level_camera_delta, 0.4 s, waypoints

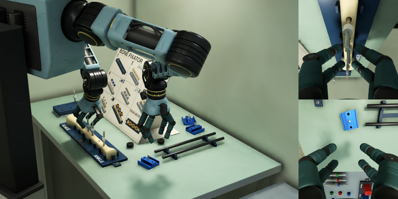R 20 655 1323, 0 100 0, 85 0 52, 43, tips 19 -29 131, 19 30 132, -19 29 131, -19 -29 131. L -245 722 1580, -25 90 37, -85 -1 -53, 22, tips 18 19 131, 19 -19 131, -19 -14 129, -19 15 129. Base. Camera 795, 0 37 93, 100 0 0

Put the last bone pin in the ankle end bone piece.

R500500500500500500501i500500500m500500500r500500500 L500483500501500500503t500501500i500498500m500495501r500505501 B500500500
